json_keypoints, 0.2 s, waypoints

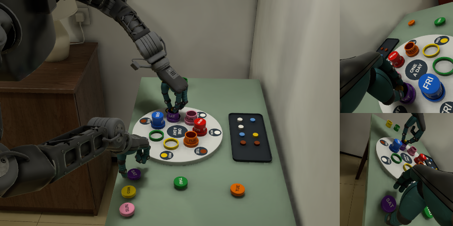R 325 -143 45, 0 -1 -100, 50 87 -1, 60, tips 15 9 124, 23 84 125, 6 85 126, -10 40 66. L 426 133 66, 1 0 -100, -86 50 -1, 10, tips 15 -31 124, 24 -56 126, 6 -57 125, -10 -41 62. Base. Camera 493 -952 799, -6 82 -57, 100 7 -1
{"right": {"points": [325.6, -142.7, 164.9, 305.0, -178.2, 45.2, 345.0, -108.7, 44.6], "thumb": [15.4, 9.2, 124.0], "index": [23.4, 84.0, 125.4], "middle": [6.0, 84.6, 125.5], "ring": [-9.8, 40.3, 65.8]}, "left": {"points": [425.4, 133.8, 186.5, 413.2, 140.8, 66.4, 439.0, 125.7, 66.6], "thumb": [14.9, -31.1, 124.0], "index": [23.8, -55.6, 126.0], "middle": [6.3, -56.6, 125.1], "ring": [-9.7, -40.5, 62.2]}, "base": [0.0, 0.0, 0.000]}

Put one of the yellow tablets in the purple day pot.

{"right": {"points": [326.0, -142.6, 161.4, 305.9, -177.2, 41.7, 344.9, -109.4, 41.1], "thumb": [15.4, 12.2, 124.0], "index": [23.4, 81.5, 125.4], "middle": [6.0, 82.1, 125.6], "ring": [-9.9, 41.0, 65.2]}, "left": {"points": [425.3, 134.1, 186.4, 417.4, 138.6, 66.3, 434.6, 128.5, 66.5], "thumb": [15.3, -34.1, 123.5], "index": [23.3, -53.3, 125.2], "middle": [6.3, -55.4, 124.1], "ring": [-9.8, -40.5, 62.7]}, "base": [-0.1, 0.0, 0.000]}
